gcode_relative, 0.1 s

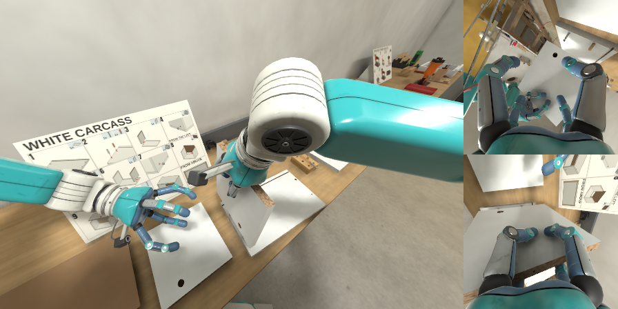R 377 4 219, 36 22 -90, 92 -27 30, 18, tips 0 -15 121, 16 0 122, 0 17 123, -16 0 122. L 307 111 162, -10 -95 -30, 20 27 -94, 86, tips 0 50 123, 49 0 123, 0 -50 123, -50 0 123. Base. Head 2 42. Camera 160 3 480, 74 3 -67, 3 -100 0

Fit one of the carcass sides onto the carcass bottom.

T1 G91 G1 X-0.5 Y0.7 Z-1.2 A-0.7 B0.0 C-0.3 S3.6
